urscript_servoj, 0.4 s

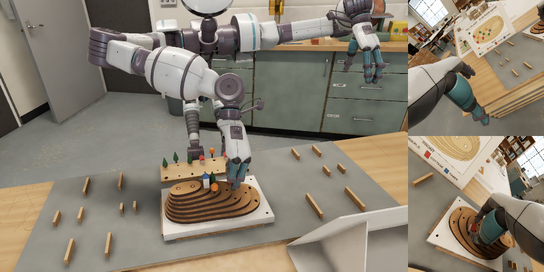R joints 141 27 -111 90 -114 71 -111, 888 -66 873, -3 -18 -98, 100 -3 -2, 18, tips 21 31 153, 23 85 155, 8 54 93. L joints 75 93 -16 122 85 -76 32, 605 474 1041, 0 0 -100, -100 0 0, 119, tips 21 14 152, 30 -130 154, 6 -130 154. Torso joints 280. Base. Camera 1500 -213 1393, -85 10 -51, 15 99 -6
servoj([2.4696, 0.4684, -1.9313, 1.5792, -1.9956, 1.2327, -1.9379]) # right
rq_move(216) # right
set_thumb([0.021, 0.031, 0.153]) # right
set_index([0.023, 0.085, 0.155]) # right
set_middle([0.008, 0.054, 0.093]) # right
servoj([1.3143, 1.6161, -0.2861, 2.1214, 1.4751, -1.3346, 0.5514]) # left
rq_move(0) # left
set_thumb([0.021, 0.014, 0.152]) # left
set_index([0.030, -0.130, 0.154]) # left
set_middle([0.006, -0.130, 0.154]) # left
set_torso([0.280])
set_base([0.000, 0.000, 0.0000])

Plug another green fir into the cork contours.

servoj([2.5114, 0.4823, -1.9172, 1.6120, -1.9648, 1.3214, -1.8692]) # right
rq_move(219) # right
set_thumb([0.021, 0.032, 0.153]) # right
set_index([0.022, 0.084, 0.155]) # right
servoj([1.3145, 1.6153, -0.2855, 2.1218, 1.4745, -1.3359, 0.5518]) # left
